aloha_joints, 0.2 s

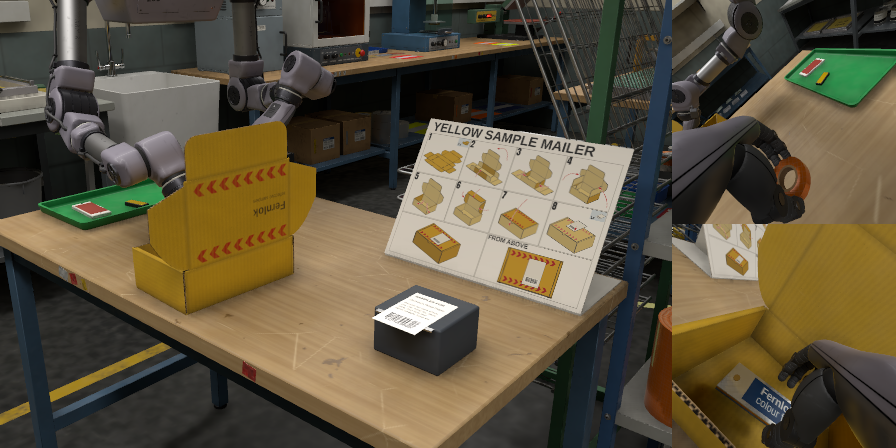R joints 13 15 72 -152 49 157, 557 -241 841, 3 1 -100, 98 22 3, 57, tips 14 8 125, 23 80 126, 5 80 126, -14 80 122, -35 81 110. L joints -7 1 115 -148 109 95, 293 98 932, -1 13 -99, 10 99 13, 46, tips 15 -13 124, 23 -74 125, 5 -74 126, -12 -66 121, -32 -67 110. Torso joints 566. Base. Camera 1595 -896 1342, -69 64 -33, 68 73 0
[-0.126, 0.019, 2.004, -2.579, 1.896, 1.661, 0.48, 0.015, -0.013, 0.124, 0.023, -0.074, 0.125, 0.005, -0.074, 0.126, -0.012, -0.066, 0.121, -0.032, -0.067, 0.110, 0.222, 0.255, 1.263, -2.648, 0.856, 2.747, 0.59, 0.014, 0.008, 0.125, 0.023, 0.080, 0.126, 0.005, 0.080, 0.126, -0.014, 0.080, 0.122, -0.035, 0.081, 0.110, 0.566, 0.000, 0.000, 0.000]

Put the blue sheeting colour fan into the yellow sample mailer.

[-0.126, 0.020, 2.004, -2.579, 1.896, 1.661, 0.33, 0.017, -0.036, 0.120, 0.022, -0.062, 0.123, 0.005, -0.063, 0.123, -0.013, -0.066, 0.121, -0.032, -0.067, 0.110, 0.221, 0.288, 1.433, -2.668, 1.011, 2.836, 0.55, 0.015, 0.013, 0.125, 0.024, 0.080, 0.126, 0.005, 0.080, 0.126, -0.014, 0.080, 0.122, -0.035, 0.081, 0.110, 0.567, 0.000, 0.000, 0.000]
